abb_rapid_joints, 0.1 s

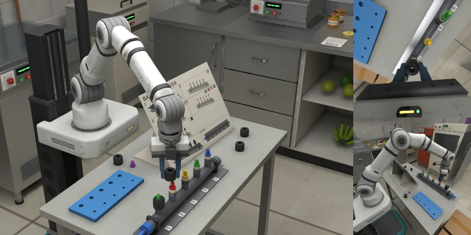R joints 26 38 79 0 64 -152, 617 -271 145, -1 0 -100, 80 59 -1, 34. Torso joints 495. Camera 1303 -1326 987, -47 75 -46, 85 53 -1
MoveAbsJ [25.9,37.5,79.0,-0.2,64.0,-152.2], vmax, fine, tool0;
g_MoveTo 34.3;
Set_torso [494.9];

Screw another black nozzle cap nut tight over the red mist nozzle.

MoveAbsJ [25.8,39.3,77.2,0.0,64.0,-163.0], vmax, fine, tool0;
g_MoveTo 24.5;
